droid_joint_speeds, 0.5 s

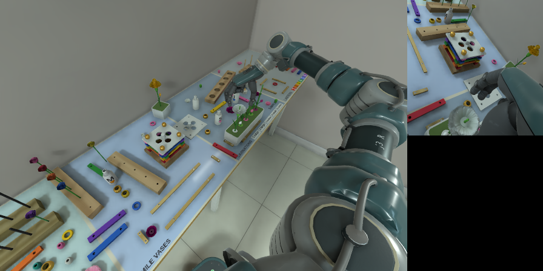R joints 82 81 -81 70 126 -82 -64, 475 -466 224, -12 11 -99, 59 81 2, 67, tips 15 4 125, 24 86 126, 7 85 126, -10 39 62, -22 40 56. Torso joints 714. Base. Head -34 49. Camera 117 -51 632, 54 -37 -75, -56 -83 0

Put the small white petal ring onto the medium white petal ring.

[0.09, -0.15, 0.12, 0.34, -0.15, 0.12, 0.54, 0.32, 0.001, 0.004, 0.001, 0.000, 0.000, 0.000, 0.000, 0.000, 0.000, 0.000, 0.000, 0.005, -0.001, -0.001, 0.005, 0.000, 0.000, 0.000, 0.000, 0.00, 0.00]
